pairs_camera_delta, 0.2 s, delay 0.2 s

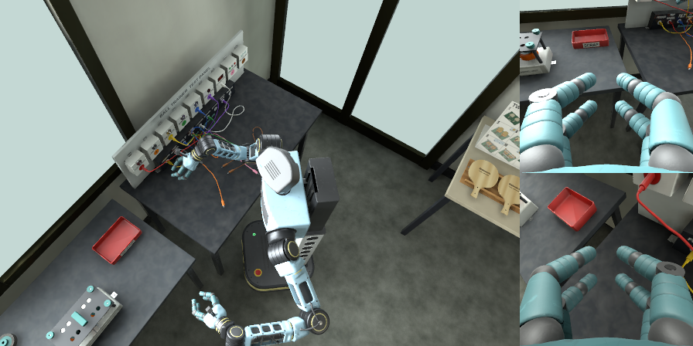R -387 1 1681, -71 55 43, -16 -73 67, 22, tips 19 -19 131, 19 19 131, -19 19 131, -19 -19 131. L -231 495 1399, -66 -38 65, 70 -63 34, 21, tips 19 19 131, 19 -19 131, -19 -19 131, -19 19 131. Base. Camera 1731, 3 -45 -89

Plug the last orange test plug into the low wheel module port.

R: position x=+33 y=+9 z=+13 rotation rx=-2.3 ry=-2.6 rz=-20.9 grip=+1 index index_x=+0 index_y=-1 index_z=+0 middle middle_x=+0 middle_y=+1 middle_z=+0 ring ring_x=+0 ring_y=+0 ring_z=+0 | L: position x=+0 y=+0 z=+0 grip=+1 thumb thumb_x=+0 thumb_y=+0 thumb_z=+0 index index_x=+0 index_y=+0 index_z=+0 middle middle_x=+0 middle_y=+0 middle_z=+0 ring ring_x=+0 ring_y=+0 ring_z=+0 | base forward=+0 left=+0 turn_left=+0.0
